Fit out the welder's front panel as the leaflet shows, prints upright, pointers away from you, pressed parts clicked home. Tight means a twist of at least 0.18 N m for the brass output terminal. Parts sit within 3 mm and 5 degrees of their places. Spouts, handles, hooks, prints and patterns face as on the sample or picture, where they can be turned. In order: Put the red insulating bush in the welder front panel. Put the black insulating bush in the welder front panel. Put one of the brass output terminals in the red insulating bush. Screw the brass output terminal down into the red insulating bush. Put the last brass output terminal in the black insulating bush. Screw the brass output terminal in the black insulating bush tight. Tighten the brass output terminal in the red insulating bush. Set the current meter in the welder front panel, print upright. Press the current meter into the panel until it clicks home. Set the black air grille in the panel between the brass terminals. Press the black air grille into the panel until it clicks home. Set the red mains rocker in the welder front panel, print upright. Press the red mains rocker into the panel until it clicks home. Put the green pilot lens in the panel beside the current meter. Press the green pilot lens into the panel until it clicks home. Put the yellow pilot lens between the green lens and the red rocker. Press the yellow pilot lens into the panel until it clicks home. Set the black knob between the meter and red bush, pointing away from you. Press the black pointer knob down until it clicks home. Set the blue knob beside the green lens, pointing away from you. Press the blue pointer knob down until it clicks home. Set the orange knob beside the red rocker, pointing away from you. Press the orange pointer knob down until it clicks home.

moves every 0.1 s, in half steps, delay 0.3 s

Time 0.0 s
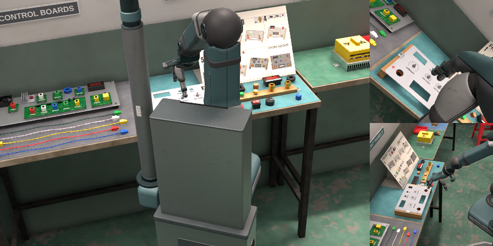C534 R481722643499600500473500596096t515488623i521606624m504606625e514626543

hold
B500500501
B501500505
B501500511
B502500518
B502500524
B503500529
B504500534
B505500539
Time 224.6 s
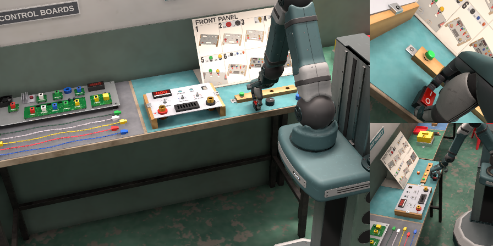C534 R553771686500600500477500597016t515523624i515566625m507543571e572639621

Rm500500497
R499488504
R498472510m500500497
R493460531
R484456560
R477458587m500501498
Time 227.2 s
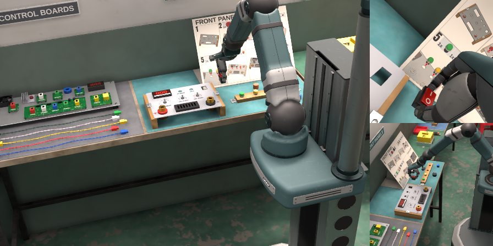C534 R514754713499600500477500597017t515523624i515566625m507544563e541645621

B515500500
hold
hold
hold
hold
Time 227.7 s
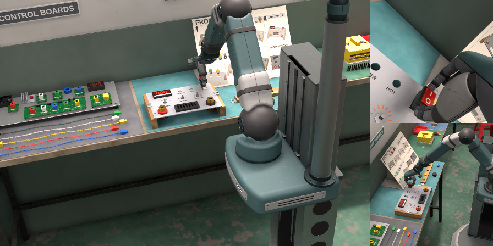C534 R500754710499600500477500597017t515523624i515566625m507544563e527645618

hold
hold
R501508504
R503516507498500500500
R503514507
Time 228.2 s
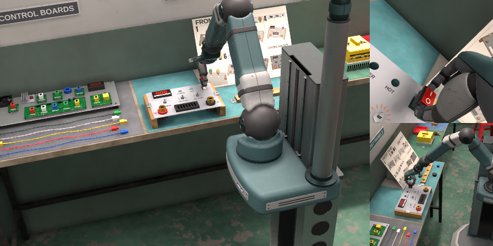C534 R501754710499600500477500597017t515523624i515566625m507544563e528645618

hold
hold
hold
hold
R500502498
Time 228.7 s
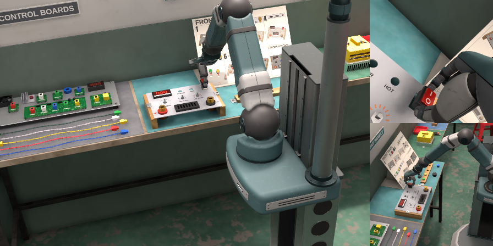C534 R501756711500600499477501597017t515523624i515566625m507544563e527646619

R498504498
R498506500498498500500
R500506500
R500506500500500500500
R500506500
R500506500
R500506500
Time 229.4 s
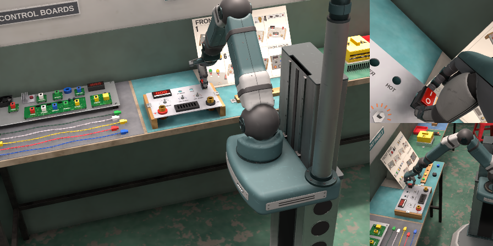C534 R501758711500600499476501597017t515523624i515566625m507544563e527647620

R500508500
R500510498
R500510498
R500508498
hold
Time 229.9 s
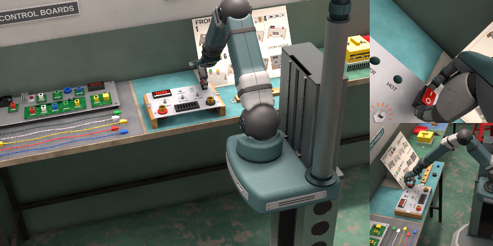C534 R501759711500600499476501597017t515523624i515566625m507544563e527648621

hold
hold
Rt501511498i502489498
Rt500499500i500499500
Rt500498500i500502500
Rt500496500i500503499
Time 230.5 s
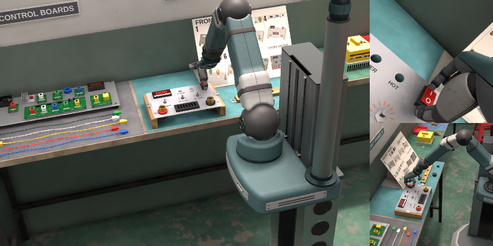C534 R501761711500600499476501597017t515524624i515567626m507544563e527648621

Rt500494500i500507499m500499503
R500500500i500507499m500500506
Rt500499500i500504500m500500506
Rm499500506
R500494500m499500505
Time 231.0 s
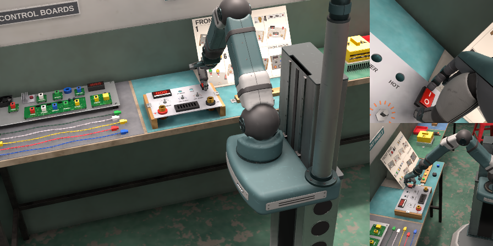C534 R501761711500600499476501597025t515518624i515573625m507544565e527648621

R500484500
R502478498t500505500i500490500m500500502
R505478497502500500500t500507500
R505486495t500503500i500498500
Rt501510498i502493498m500500499
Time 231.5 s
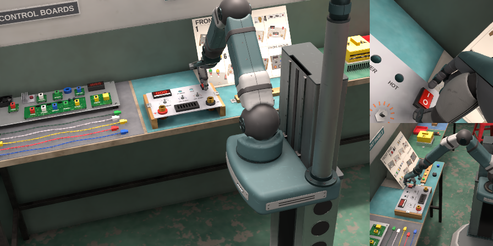C534 R501759711500600499476501597026t515519624i515575625m506544573e527647620

R502498500t500503500i500498500m500500501
Rt500502501i500497501
Rt499501501i499499501
Rt500503500i500496500
Rt500505500i500494500
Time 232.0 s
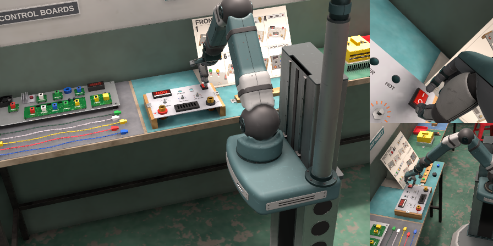C534 R502756710500600500477500597012t516528624i516566625m506543574e528646619

Rt500505500
Rt500504500i501495500
Rt500504500i501496500
Rt500504500
Rt500502499i500497499
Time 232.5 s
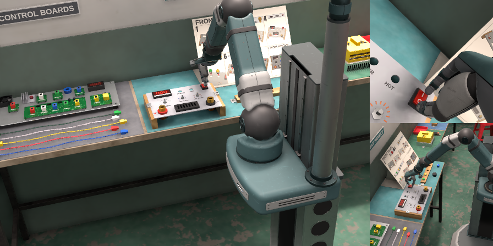C534 R502756710500600500477500597005t515532624i515560626m506543574e528646619

Rt500508498i501490497m500500498
Rt500503499i500496499m500500499
R500504500t501509497i502492497m500500498
R500510500t501509497i502493497m500500497
R500514500t499498501i499505501m500500501
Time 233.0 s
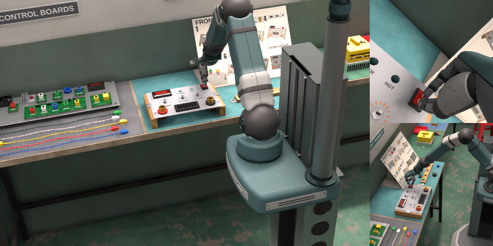C534 R502756710500600500477500597000t515539623i517552624m506543573e528646619

R500514500
R500514500
R500520500500500500500t500501500i500499500
R500526498t501508497i501492497m500500497
R500532498t502515494i503486494
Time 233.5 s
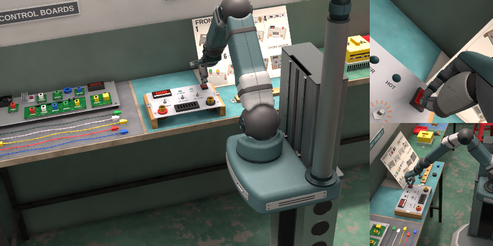C534 R502758710500600500477500597000t515540623i517553624m506543574e527646620

R502536498m500500497
R502540500m500500497
Rt502514495m500500497
Rt502515495i499487494m500500497
Rm500500497
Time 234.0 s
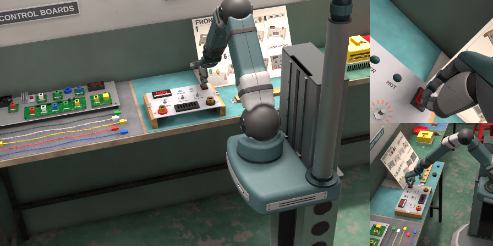C534 R502758710499600501477499597000t515541622i520550623m506543570e527647620

Rm500500497
Rt503514495i502489495m500500497
R502528502t503512496i502491496m500500497
R502516502t503511496i502492496
R502504500t502507498i501496498m500500501
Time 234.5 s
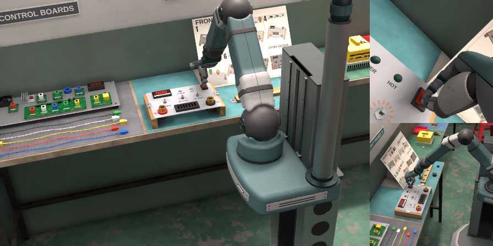C534 R501758710499600501477499597000t514541622i517550623m506544566e527647620

R504494501t501497501i498506501m500500507
R511480498t500485502i497517502m500500506
R521470493500504500500t501484502i498517502m500500504
R547474485500508500500i499512501m500500502
R575486478500514500500m500500502
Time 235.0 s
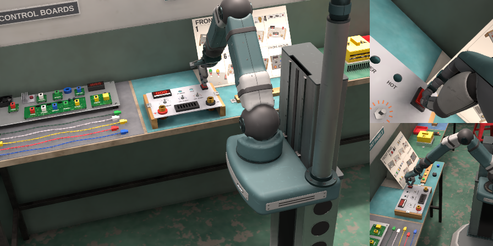C534 R502757710500600500477500597000t515537623i516557624m506543569e528646619

R596498471500518500500m500500502
R603506468500520500500m500500502
R598510470500518500500m500500502
R588512472500516500500m500500502
R568508479500512500500
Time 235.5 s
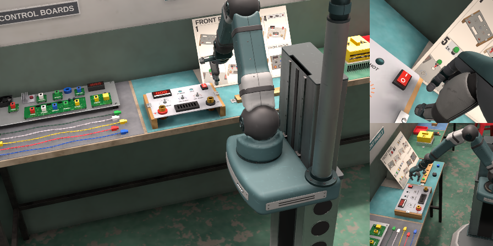C534 R521754704499600500489500599016t515525625i515569625m506543572e535640613

R549506488498508500500
R527504494498504500500
hold
hold
R502500500500500500500
